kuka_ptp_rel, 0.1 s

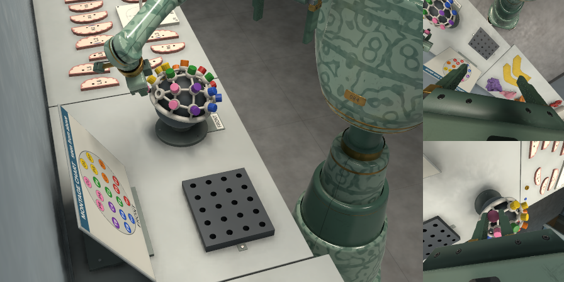R joints 71 53 -88 62 119 -120 -95, 418 -500 1039, -41 -21 -89, -47 -79 40, 23. L joints 130 -6 -102 63 -88 116 -152, 405 -74 1413, 0 0 -100, 0 100 0, 110. Torso joints 510. Base. Camera 1180 427 1959, -55 -48 -69, -67 74 2

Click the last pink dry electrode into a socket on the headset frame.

R: PTP_REL {A1 -0.77, A2 0.47, A3 -0.04, A4 0.73, A5 -0.50, A6 0.80, A7 -0.05}
R: GRIP(12.4)
L: PTP_REL {A1 -0.03, A2 -0.09, A3 -0.05, A4 -0.17, A5 -0.01, A6 0.04, A7 -0.11}
